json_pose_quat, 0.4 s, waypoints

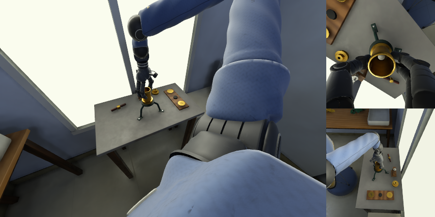R 580 -424 167, -1 0 -100, -27 96 1, 49, tips 0 -35 176, 15 36 178, -15 36 178. Base. Camera 109 -67 607, 47 -52 -71, -74 -67 0
{"arm": {"position": [0.580, -0.424, 0.167], "rotation": [0.004, 0.134, -0.991, -0.003], "gripper": 0.049, "thumb": [0.000, -0.035, 0.176], "index": [0.015, 0.036, 0.178], "middle": [-0.015, 0.036, 0.178]}, "base": [0.000, 0.000, 0.000]}

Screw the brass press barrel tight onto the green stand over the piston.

{"arm": {"position": [0.578, -0.424, 0.168], "rotation": [0.003, -0.265, -0.964, 0.000], "gripper": 0.034, "thumb": [0.000, -0.010, 0.168], "index": [0.015, 0.016, 0.173], "middle": [-0.015, 0.016, 0.173]}}
